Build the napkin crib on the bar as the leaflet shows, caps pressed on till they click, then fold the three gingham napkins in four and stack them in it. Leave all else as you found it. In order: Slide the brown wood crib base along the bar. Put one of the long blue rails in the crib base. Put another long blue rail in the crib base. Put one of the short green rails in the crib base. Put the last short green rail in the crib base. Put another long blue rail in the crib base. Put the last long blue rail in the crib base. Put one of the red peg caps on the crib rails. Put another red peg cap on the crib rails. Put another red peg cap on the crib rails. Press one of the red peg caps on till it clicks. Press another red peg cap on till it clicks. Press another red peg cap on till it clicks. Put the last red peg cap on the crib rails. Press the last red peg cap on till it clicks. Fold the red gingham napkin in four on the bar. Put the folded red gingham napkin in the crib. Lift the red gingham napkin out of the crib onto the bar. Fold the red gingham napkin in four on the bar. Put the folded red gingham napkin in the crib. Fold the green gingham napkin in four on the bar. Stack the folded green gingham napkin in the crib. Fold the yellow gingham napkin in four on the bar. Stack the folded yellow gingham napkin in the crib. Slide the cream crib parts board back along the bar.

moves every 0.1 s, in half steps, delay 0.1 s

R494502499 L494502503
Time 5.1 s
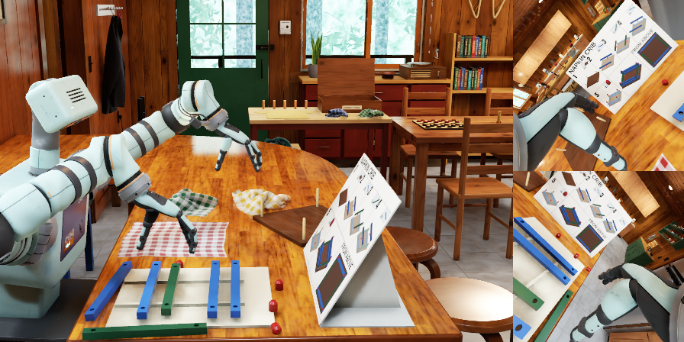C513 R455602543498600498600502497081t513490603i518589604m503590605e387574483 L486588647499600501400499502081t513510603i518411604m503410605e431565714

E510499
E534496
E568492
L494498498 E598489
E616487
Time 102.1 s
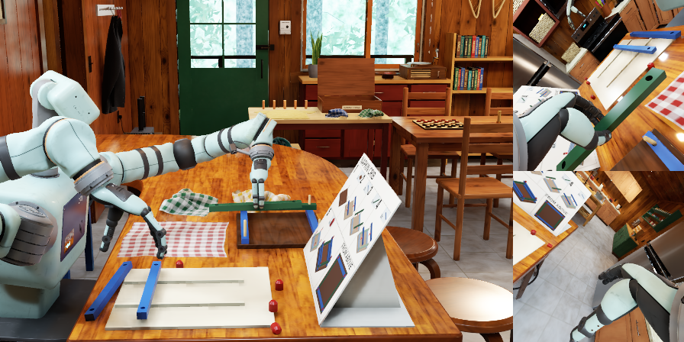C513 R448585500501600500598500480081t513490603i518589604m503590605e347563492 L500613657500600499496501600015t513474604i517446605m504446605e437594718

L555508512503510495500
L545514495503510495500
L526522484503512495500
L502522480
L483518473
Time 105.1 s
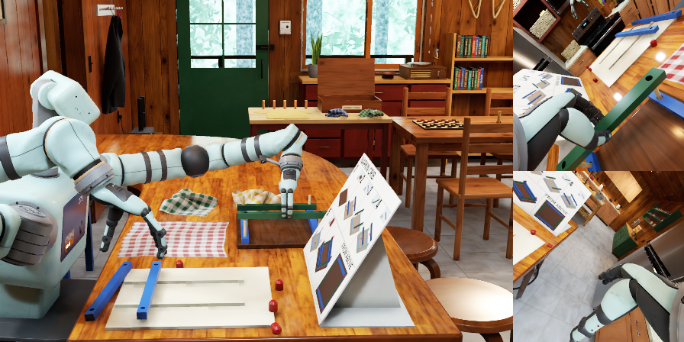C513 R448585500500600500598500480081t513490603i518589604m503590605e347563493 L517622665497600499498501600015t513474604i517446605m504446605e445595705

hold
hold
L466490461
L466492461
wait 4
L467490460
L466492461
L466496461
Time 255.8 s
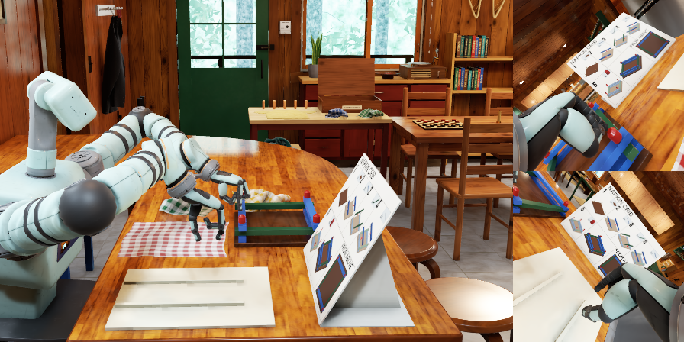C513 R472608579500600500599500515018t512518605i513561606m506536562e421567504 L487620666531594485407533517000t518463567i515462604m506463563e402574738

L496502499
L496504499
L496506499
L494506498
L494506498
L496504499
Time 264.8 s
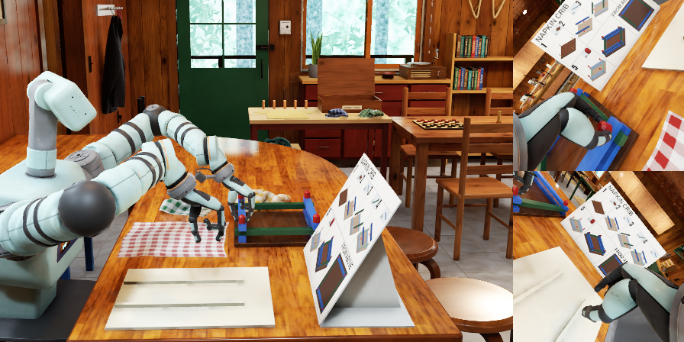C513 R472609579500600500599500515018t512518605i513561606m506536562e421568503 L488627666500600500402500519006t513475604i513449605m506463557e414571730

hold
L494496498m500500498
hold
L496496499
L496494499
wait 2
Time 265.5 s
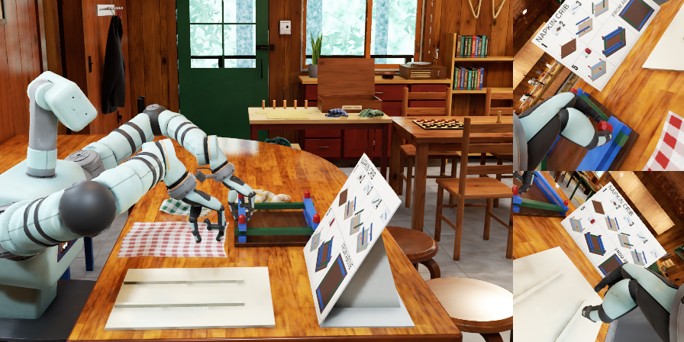C513 R472609579500600500599500515018t512518605i513561606m506536562e421568503 L488626666500600500402500519006t513475604i513449605m506463554e414571730

L494498498m500499499
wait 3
L494498498
L494500498
hold
L496500499
hold
hold
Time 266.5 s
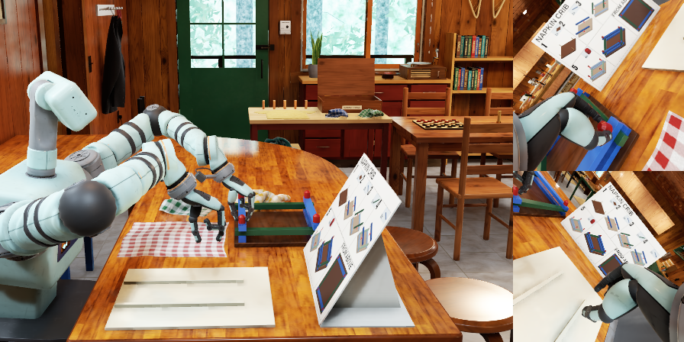C513 R472609579500600500599500515018t512518605i513561606m506536562e421568503 L488626666500600500402500519007t513475604i513449605m506462553e414571730

hold
Lt500496499i500504499
Lt500499500i500499500
Lt500501500
Lt500502500i500498500
Lt500502500i500498500
Lt500503500i500497500
L494500498t500505500i500494500m500502503
Lt500504500i500494500m500500505
Lm500500506
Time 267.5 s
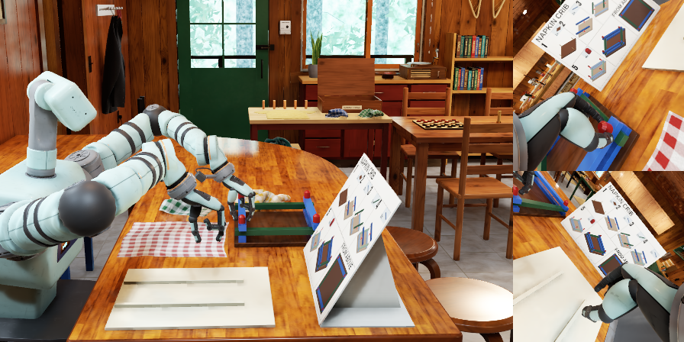C513 R472609579500600500599500515018t512518605i513561606m506536562e421568503 L488626666500600500402500519013t513479604i513444605m506463553e414571730

Lm500500505
Lm500500504
Lm500501503
hold
hold
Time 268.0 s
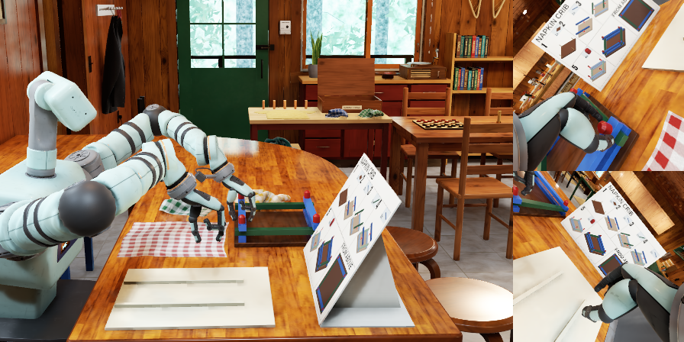C513 R472609579500600500599500515018t512518605i513561606m506536562e421568503 L488626666500600500402500519017t513482604i513440605m506463561e414571730

L496484499t500506500i500494500m500500501
L496464499t500508500i500492500
L496448502500504500500
L494440508499510502500
L493444513500516500500
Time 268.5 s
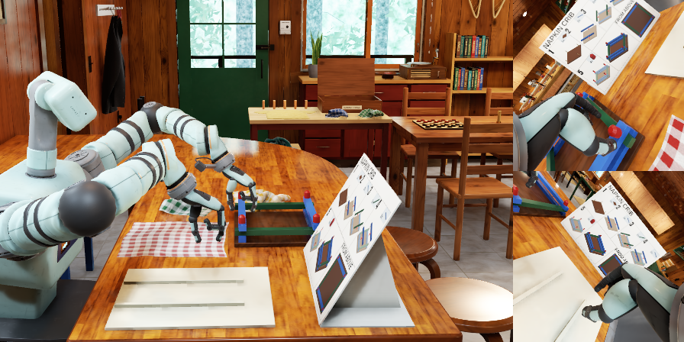C513 R472609579500600500599500515018t512518605i513561606m506536562e421568503 L488618666500600500402500522028t512489604i513432605m506464562e412569730

L493452517500522500500
L492456519500524500500e519498487
L492458519500524500500
L492468514500518500500
L494480508500512500500
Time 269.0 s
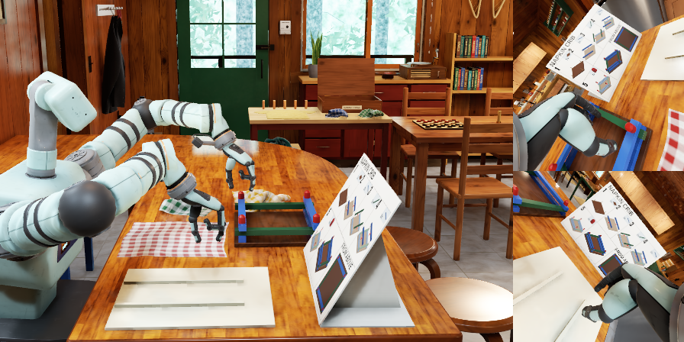C513 R472609579500600500599500515018t512518605i513561606m506536562e421568503 L487605671500600500409500541029t512489604i513432605m506464562e406567733

L496490502
L496496499
hold
hold
B496500500
B484500500
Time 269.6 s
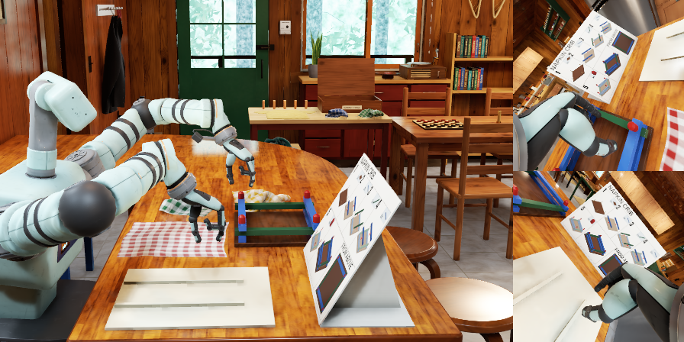C513 R472609579500600500599500515018t512518605i513561606m506536562e421568503 L487603672500600500410500544029t512489604i513432605m506464562e406567733

B468500500
B456500500
B451500500
B453500501
R500500503 B462500501
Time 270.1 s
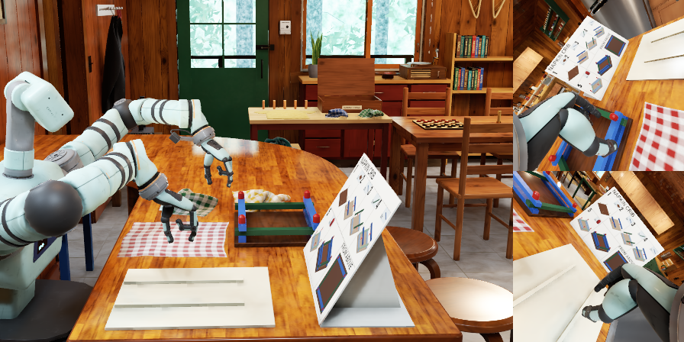C513 R454608579501600499599500515018t512518605i513561606m506536562e403567503 L469603672500600500410500544029t512489604i513432605m506464562e387567734

B476500500
hold
hold
R506504499
hold
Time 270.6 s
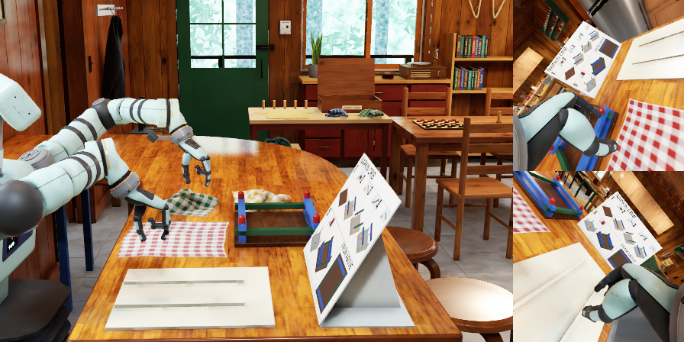C513 R444609580500600500599500515018t512518605i513561606m506536562e393568504 L459604673499600500410499544029t512489604i513432605m506464562e378567733

hold
hold
hold
hold
hold
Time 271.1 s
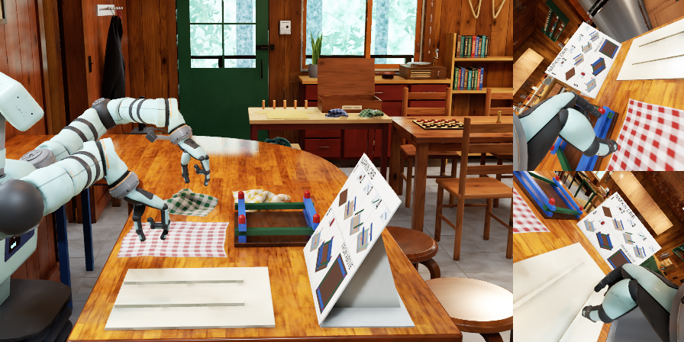C513 R442608580501600500599499515018t512518605i513561606m506536562e392568504 L457603673500600500410500544029t512489604i513432605m506464562e376567734

hold
R494502498 L493500500 B500502500
R491500499 B500510500
R490498503 B501522500
L494502508 B503534500
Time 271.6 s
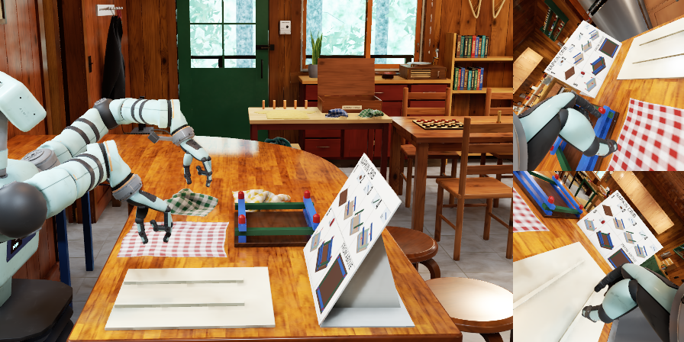C513 R444609580500600500599500515018t512518605i513561606m506536562e392568505 L458603673500600500410500544029t512489604i513432605m506464562e377567736

B504545500
B504553499
B505559499
B505562500
B505562500
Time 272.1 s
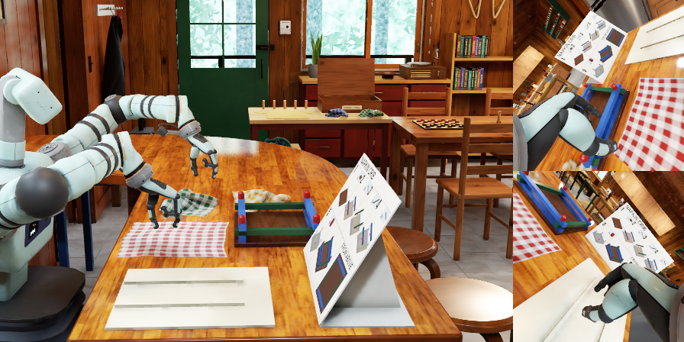C513 R446609607500600499599500515018t512518605i513561606m506536562e395568531 L461604700500600500410500544029t512489604i513432605m506464562e379567761

B504559499
B504554499
B504547500
B503536500
B502525500
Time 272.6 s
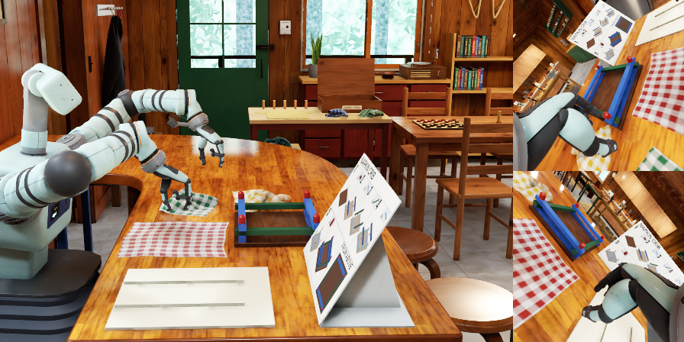C513 R449609638500600499599500515018t512518605i513561606m506536562e397568561 L464604731500600500410500544029t512489604i513432605m506464562e383567792

B501512500
hold
hold
hold
hold
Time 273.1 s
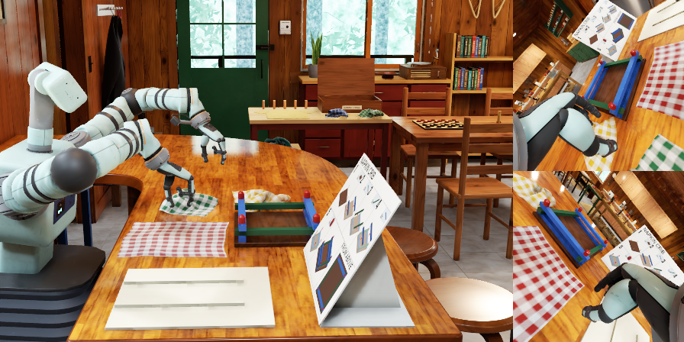C513 R450609643500600500599500515018t512518605i513561606m506536562e398569567 L465603736500600500410500544029t512489604i513432605m506464562e384567798

hold
hold
hold
hold
R493502495 L493500495
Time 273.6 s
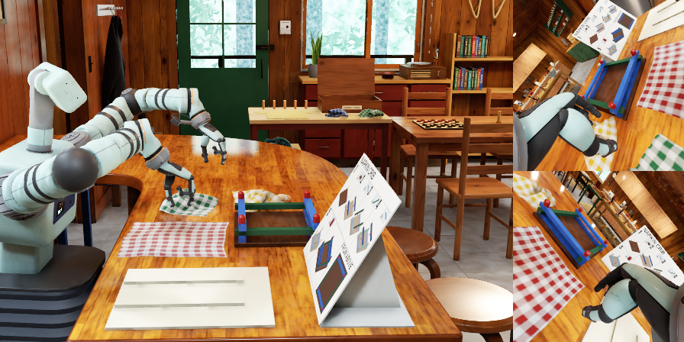C513 R450609644500600499599500515018t512518605i513561606m506536562e398568568 L465604737500600500410500544029t512489604i513432605m506464562e383567798

E487499
E461496
L496500499 E430493
E408491
E406490
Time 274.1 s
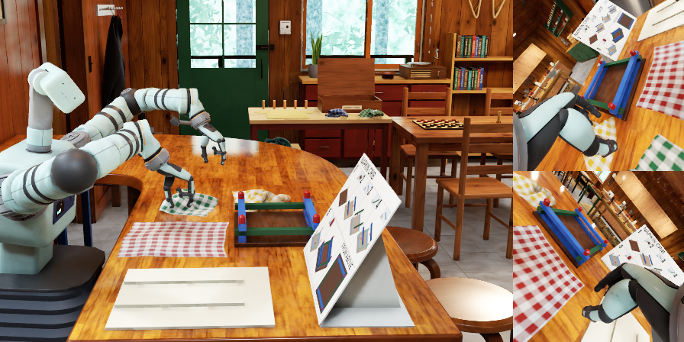C513 R450610643500600500599500515018t512518605i513561606m506536562e398569568 L465604737500600500410500544029t512489604i513432605m506464562e383567798

E426492
hold
hold
hold
hold
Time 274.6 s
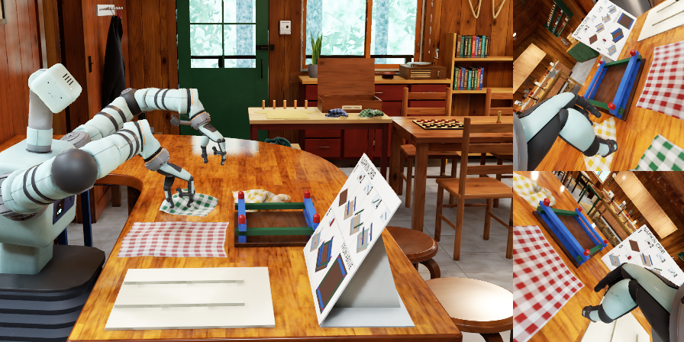C513 R450610643500600500599500515018t512518605i513561606m506536562e398569568 L465604737500600500410500544029t512489604i513432605m506464562e383567798

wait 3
Li500499500
Lt500504501i500494501m499499507
Lt500512501i502488501m498493525
Lt500517499i504483499m498471539
Lt500517498i504488499m498454534
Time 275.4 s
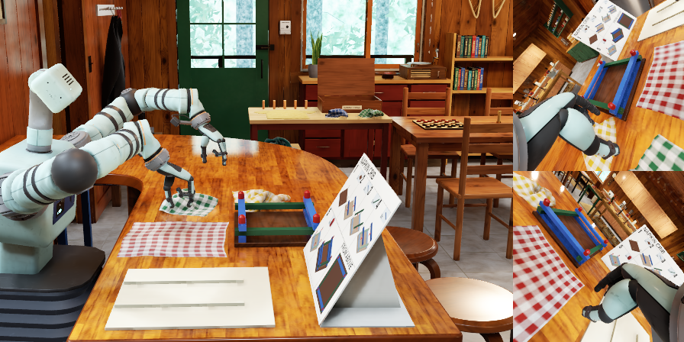C513 R450610643500600500599500515018t512518605i513561606m506536562e398569568 L465604737500600500410500544042t512497605i514423606m505462579e383567798

Li503491498m500458518
Lm501474505
Lm500486500
hold
Lm500496499
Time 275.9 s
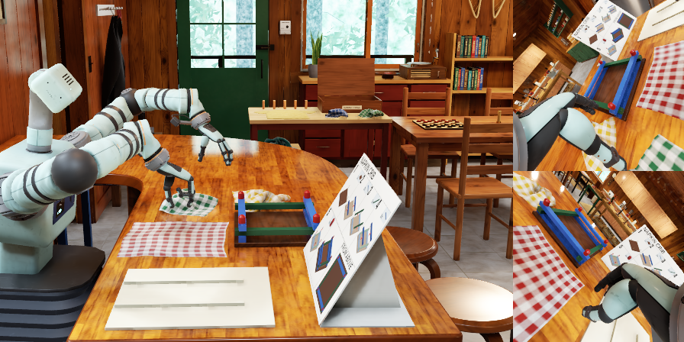C513 R450610643500600500599500515018t512518605i513561606m506536562e398569568 L465604737500600500410500544081t512511603i518411604m503413606e383567798

Ri500502500m500501501
Rt500493501i500509501m499501510
Rt500483501i502518501m498509527
Rt500476499i504524499m498533539
Rt501478497i505519498m498550532
Rm500544516
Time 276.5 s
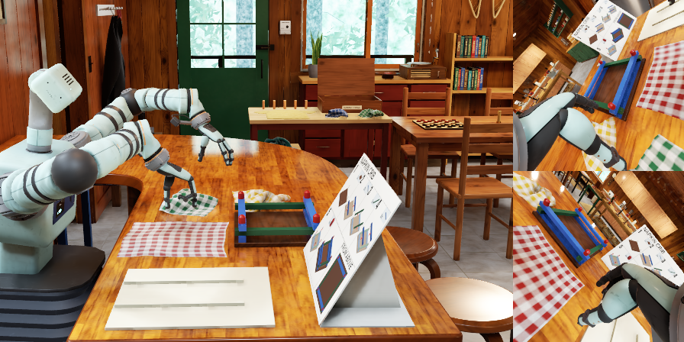C513 R450610643500600500599500515046t512503606i514578607m504545589e398569568 L465604737500600500410500544081t512511603i518411604m504410605e383567798

Rm501522502
Ri500502499m500510499
hold
Rm500503500
hold
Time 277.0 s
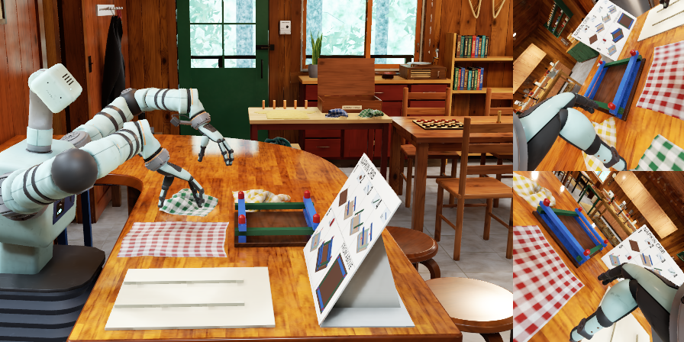C513 R450610643500600500599500515081t513490603i518586605m503589605e398569568 L465604737500600500410500544081t512511603i518411604m504410605e383567798

hold
R489500507500494500500t500509501i500497500m500495500 L495502489500506500500t500496501i500509501m500505500
R480502514500486500500t500515501i500492500m500490500 L497504477500514500500t500490501i500514501m500510500
R471502521500478500500t500516501i500491500m500488500 L498506466500520500500t500487501i500515501m500512500
R466502526500472500500t499513500m500488500 L499508460500524500500t500486500i500513500m500512500
R466504528502470500500t499506500i501493499m500488500 L500508456500528500500t500488500i500510500m500512500
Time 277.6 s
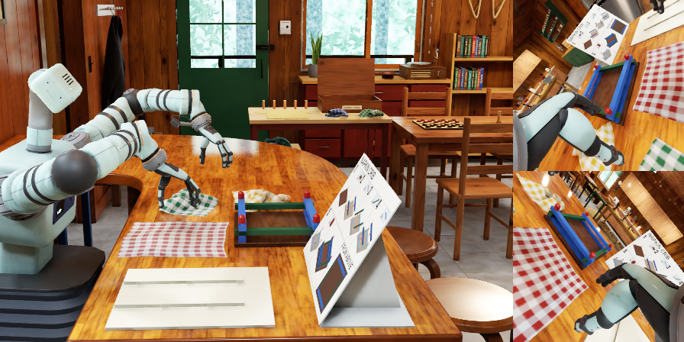C513 R447610646500600499597500524064t513502604i517577606m504581605e398569567 L465605732500600500415500552068t513502604i518424605m504419605e386567797

R466504528502472500500t500507500i500491499m500489500 L500508456500528500500t500489500i500505500m500512500
R464504528500472500500t500505500i500491500m500495500 L500508456500526500500t500494500i500503500m500505500
R464502530500470502500i500495500m500496500 L500510456498526500500t500499500i500501500
R464502530502470502500t500504500m500499500 L498508455498528500500t501493500i500506500m500501500
R464504530502470500500t501512498i500493499m500495499 L497510457500528500500t500499500i500501500m500502500
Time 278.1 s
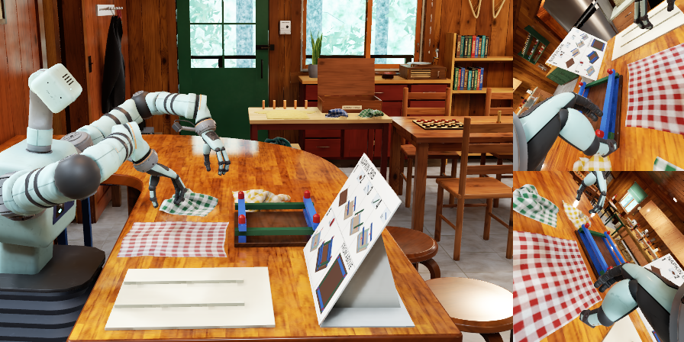C513 R439612653500600499587500550042t513512604i518566605m504568605e400572568 L466607720500600500431500572044t512489604i517434605m504432605e395569792

R464504528502470500500t500502500i500498500m500499500 L500508456500526498500t500493499i500505499m500503499
R464502528502472500500t500497500i500501500 L500508456498526498500t500501500i500498500m500502500
R464504528500472500500 L500510456498528500500
R464504530500470502500 L499508458500528500500
R466504530500470502500 L499508458500526500500
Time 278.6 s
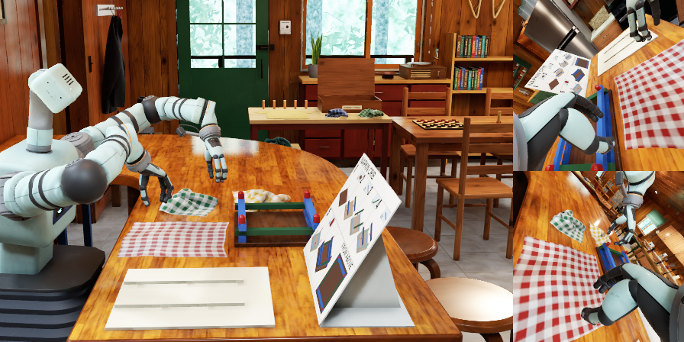C513 R430613660501600500569500572038t513514604i518565605m504566605e403574569 L467610708500600500452500588038t513486604i517436605m504434605e404572786

R466502528502472500500 L497508457500526500500e560526437
R464502528502472500500 L497510457500526500500e559528435
R464504530500470500500 L500510456500526498500e557532433
R464504530500470500500 L500510456500526498500
R464504530502472500500 L498510455498528500500
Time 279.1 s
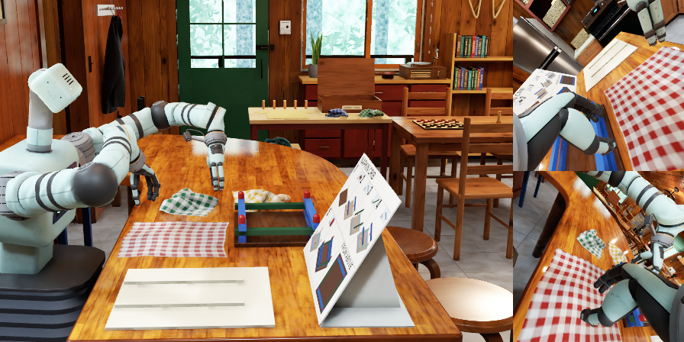C513 R422614667501600500547500588040t513513604i518565605m504566605e408577574 L469613697500600500476500597039t513487604i517435605m504435605e413575777

R466514528502472502500 L496514455498528500500
R466526526500470502500 L496522455500526500500
R467540524500470500500 L497540457500516500500
R469552522500472500500 L499562462500508498500
R469560520500472500500 L498572466
